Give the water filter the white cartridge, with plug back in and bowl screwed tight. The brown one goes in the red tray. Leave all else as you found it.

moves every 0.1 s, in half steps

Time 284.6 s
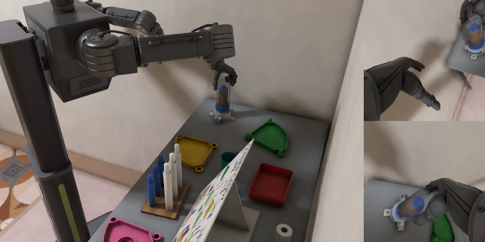C534 R539663561499600500590501543067t513499604i520579605m505579606r492534556l482533550e523587479 L485647593500600500418500443081t513511603i520411604m505411605r491466556l482468550e400603620

R497498500500642497500e455492618 Le500506497
R496500499499642499500e440478633 Le499508499
R497498497499626499500t500505500i500495500m500496500e436474620
R497494497499590499500t500510500i500490500m500490500
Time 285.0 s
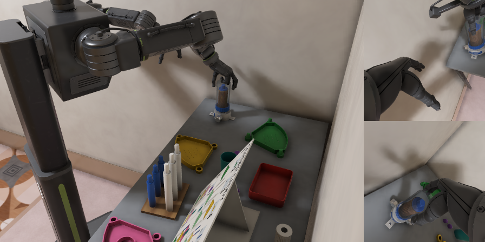C534 R539663561500600501595501469063t513501605i520576605m505577606r492534556l482533550e516584498 L485647594500600500418500443081t513511603i520411604m505411605r491466556l482468550e400604620

R497494497499550499500t499512500i500489500m500488500
Rt500505500i500498500m500498499
Rt501510500i500497500m500498499r500500498l500500498
Rt502518499i499493500m500495499l501500498
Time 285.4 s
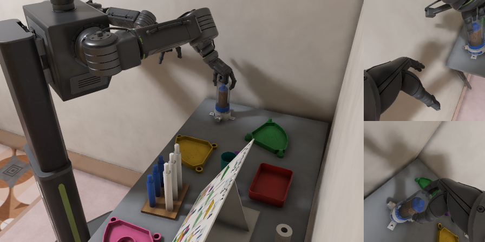C534 R539663561500600500590500456053t513506605i520571605m505571605r492534555l482533549e512584504 L485647594500600500418500443081t513511603i520411604m505411605r491466556l482468550e400604620

R500498497500502500500t502520498i499492500m500493499r500500497
R500498497t502521497i499489499m500491498l501500498
Rr500500498
R500498497500498500500t502522497i499488499m500490499r500500498l500500498
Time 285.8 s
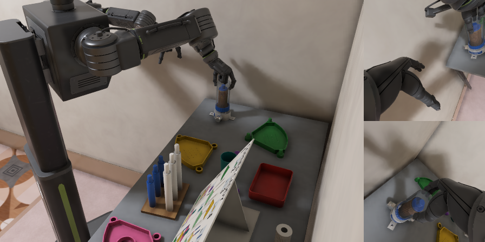C534 R539663561500600500589500455050t512508605i520571605m505570605r492533552l483533547e512584504 L485647594500600500418500443081t513511603i520411604m505411605r491466556l482468550e400604620

R500498497500466500500t503530494i498485498m500487498r500500498l500500498e509480483
R500496497500424500500t504531493i498484498m500487497r500500498
R500496497500390500500t504532493i499483498m500485497r500500498l500500498e541472427
R499496496500374500500m500486497r500500498e551494401
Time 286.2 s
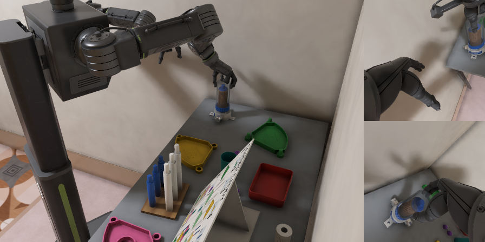C534 R539663561500600500600500495050t513508605i520570605m505570605r492533550l482533545e515580498 L484647594500600500418500443081t513511603i520411604m505411605r491466556l482468550e400604620

R500494497500368500500
R499494499501366501500
R499492499503366500500t501532493r500501499l500501499e533510402
R497492497503366500500e524512416
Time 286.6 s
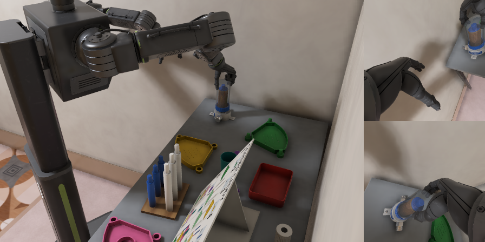C534 R539663561499600499576501565050t514508605i520570605m505570605r492534549l482534544e523580482 L485647594500600500418500443081t513511603i520411604m505411605r491466556l482468550e400604620

R497492497503378500500e515510441
R496492496503394500500t501530493r500501499l500501499
R497492497504408499500e505516479
R497490500503412497500e505568470
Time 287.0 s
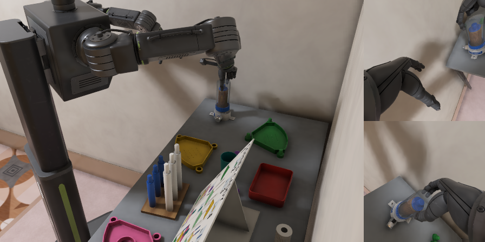C534 R539663561500600499525501597049t513509605i520571605m505571605r492535548l482535543e525581474 L485647594500600500418500443081t513511603i520411604m505411605r491466556l482468550e400604620

R497490500501408499500e502606476
R499490496501400501500t501529494i498483498r499501499e493614493
R499490496503388503500e484588532
R496494496504384501500t502527495i498484498m500487497
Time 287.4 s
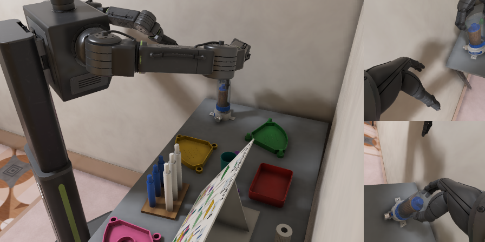C534 R540662560500600498468502595050t513509605i520571606m505570605r491536547l482535543e524597472 L485647593500600500418500443081t513511603i520411604m505411605r491466556l482468550e400603620

R494496500504412501500t502526495i499485498r500501500
R494496500504450501500
R496498499t501527494i499484498
Rt501528494
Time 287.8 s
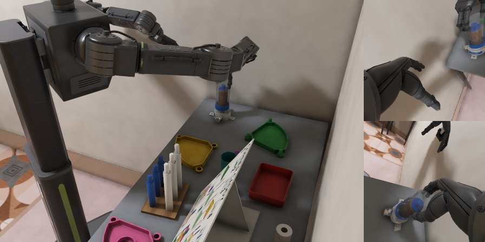C534 R539661561499600500441499581050t513508605i520571605m505570605r492536547l482535543e522601479 L485647594500600500418500443081t513511603i520411604m505411605r491466556l482468550e400603620

hold
Rt502529494i498484498m500487497
R500488500
R501470501
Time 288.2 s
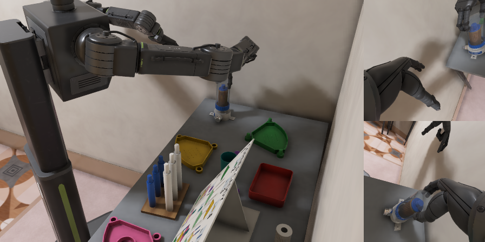C534 R539661561500600500441500581050t513508605i520571605m505570605r492536547l482535543e522601479 L485647594500600500418500443081t513511603i520411604m505411605r491466556l482468550e400603620

R501446501t502528494
R499422499
R499406499e509450495
R497398497
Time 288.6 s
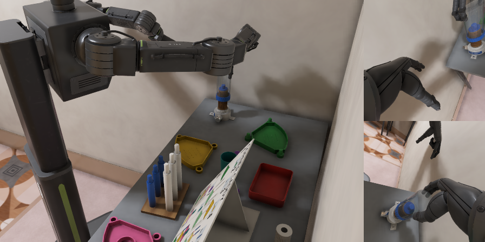C534 R540648561500600500441500581050t513508604i520571605m505570605r492536547l482535543e523596478 L485647594500600500418500443081t513511603i520411604m505411605r491466556l482468550e400603620

R497396497
R497396497
R497412489500506500500
R496436473500520500500
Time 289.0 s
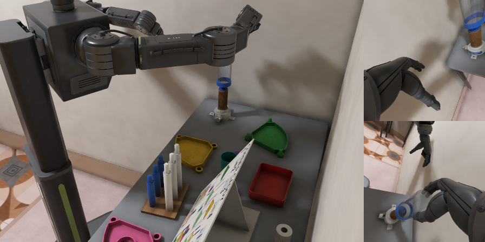C534 R540632561500600500442500582050t513508604i520571605m505570605r492536547l482535543e524588476 L485647594500600500418500443081t513511603i520411604m505411605r491466556l482468550e400603620

R495462457500532500500e510470432 Le504500499
R494480445500542500500
R495492438500548500500
R494496436501550501500
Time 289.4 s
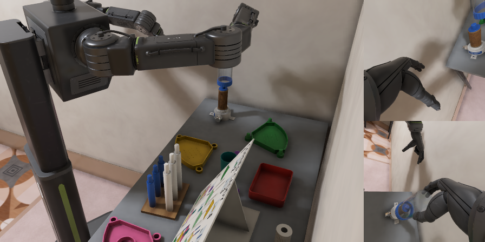C534 R539629552501600500464500593050t513508604i520571605m505570605r492536547l482535543e526583463 L485647593500600500418500443081t513511603i520411604m505411605r491466556l482468550e400603620

R495500438500550503500
R495502441500550503500
R495508446499550501500
R495514452500550500500
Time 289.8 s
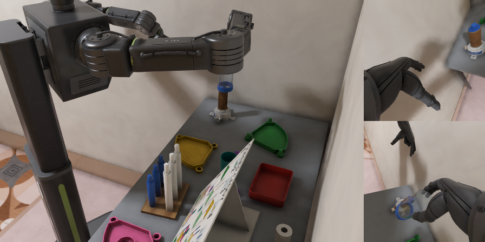C534 R539630542500600500492500600050t513508604i520571605m505570605r492536547l482535543e525581448 L485647593500600500418500443081t513511603i520411604m505411605r491466556l482468550e400603620

R494526459500550500500
R495536466500550500500e492492466
R496546473500550500500 L506500494500504500500t500495501i500508501m500506500
R496550479500550500500 L520500486500510500500t500489501i500514501m500511500e523494498
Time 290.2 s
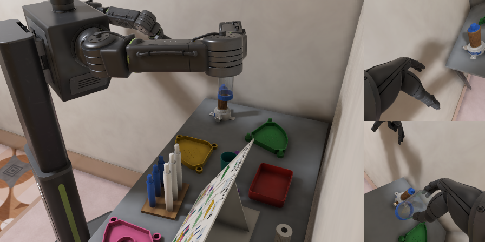C534 R539637537500600500521500598050t513508604i520571605m505570605r492536547l482535543e523579441 L485647593500600500418500443081t513508604i520415605m505413605r491466556l482468550e400603620

R496554482500550500500 L543502473500520500500t500489501i500514501m500512500e544478497
R496556482500550500500 L566504459500532500500t500487500i500511500m500512500e562472493
R497558483500550500500 L584504446500540500500t500488500i500511500m500512500e577480484
R497558483501550501500 L594506440500546500500t500488500i500511500m500512500e582494476
